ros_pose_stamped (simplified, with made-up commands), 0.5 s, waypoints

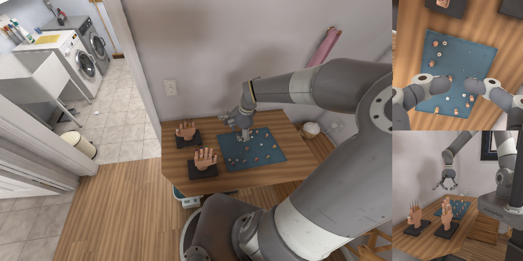R 483 137 266, 2 3 -100, 73 68 4, 17, tips 0 -21 158, 30 121 160, 0 19 160, -30 125 157. Base. Head 20 54. Camera 9 182 879, 55 20 -81, 34 -94 0
pose: {position: {x: 0.4830, y: 0.1368, z: 0.2658}, orientation: {x: 0.399, y: 0.917, z: 0.018, w: 0.006}}
gripper: {position: 0.0170}
thumb: {thumb_x: 0.0000, thumb_y: -0.0214, thumb_z: 0.1577}
index: {index_x: 0.0303, index_y: 0.1215, index_z: 0.1599}
middle: {middle_x: 0.0000, middle_y: 0.0189, middle_z: 0.1601}
ring: {ring_x: -0.0303, ring_y: 0.1249, ring_z: 0.1568}
base: {forward: 0.0000, left: 0.0000, turn_left: 0.000}
head: {pan: 0.350, tilt: 0.942}

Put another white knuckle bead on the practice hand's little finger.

pose: {position: {x: 0.4695, y: 0.0665, z: 0.2050}, orientation: {x: 0.394, y: 0.919, z: 0.012, w: 0.005}}
gripper: {position: 0.0173}
thumb: {thumb_x: 0.0000, thumb_y: -0.0216, thumb_z: 0.1575}
index: {index_x: 0.0303, index_y: 0.1241, index_z: 0.1572}
middle: {middle_x: 0.0000, middle_y: 0.0187, middle_z: 0.1606}
ring: {ring_x: -0.0303, ring_y: 0.1246, ring_z: 0.1574}
